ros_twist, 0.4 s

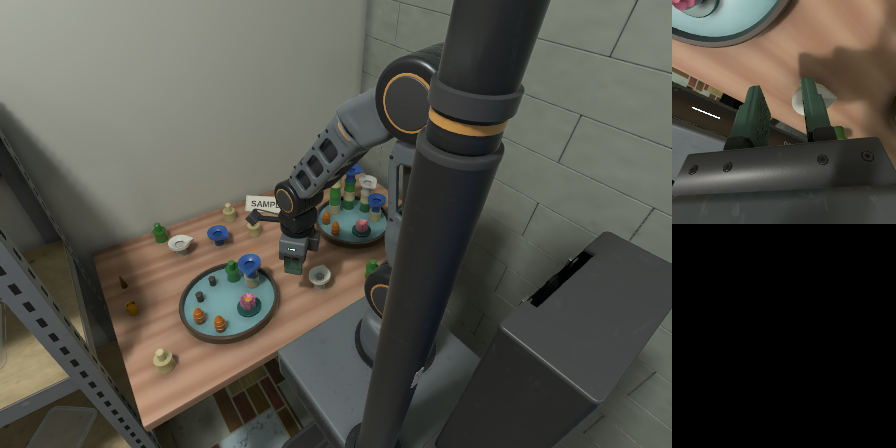R 320 61 103, 5 5 -100, 70 -71 0, 33. Base. Camera -175 357 704, 59 -48 -65, -61 -79 4

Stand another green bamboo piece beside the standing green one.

twist: {linear: {x: -0.029, y: -0.193, z: -0.015}, angular: {x: -0.22, y: 0.41, z: -1.16}}
gripper: {position: 0.033}
cmd_vel: {linear: {x: 0.000, y: 0.000}, angular: {z: 0.000}}
